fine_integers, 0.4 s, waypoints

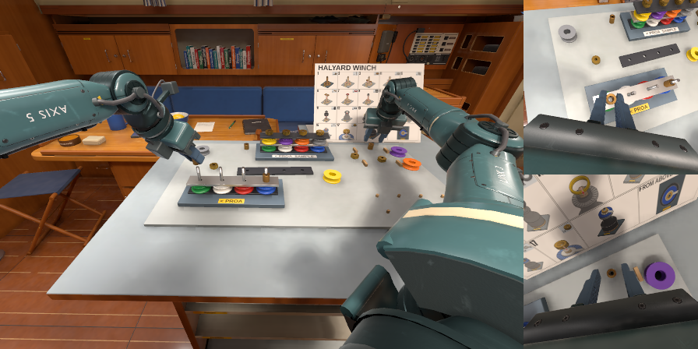R 389 -821 53, 29 -39 -87, -80 -60 0, 38. L 544 -225 122, 22 -54 -81, -93 -37 0, 16. Base. Head -40 33. Camera 97 -57 369, 64 -54 -55, -64 -77 0
38890,-82134,5318,25383,-12715,6531,3823,54393,-22533,12151,22387,-15103,7204,1621,0,0,0,-6979,5836

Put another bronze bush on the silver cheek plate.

39006,-82050,3884,25383,-12754,6698,3823,54404,-22507,11369,22385,-15104,7203,0,-9,4,1,-6976,5836
